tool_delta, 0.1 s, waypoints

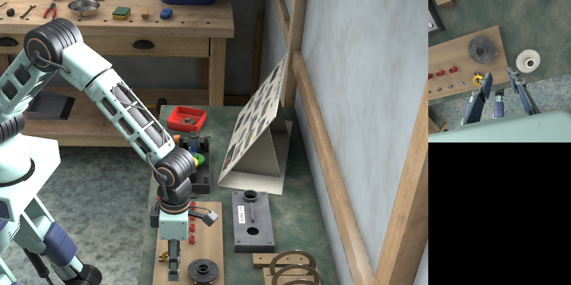R -67 972 933, -1 100 1, 1 1 -100, 42. Base. Camera 1051, 1 56 83, 100 -3 0

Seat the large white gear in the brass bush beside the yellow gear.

R496554503498501499500 B500500500
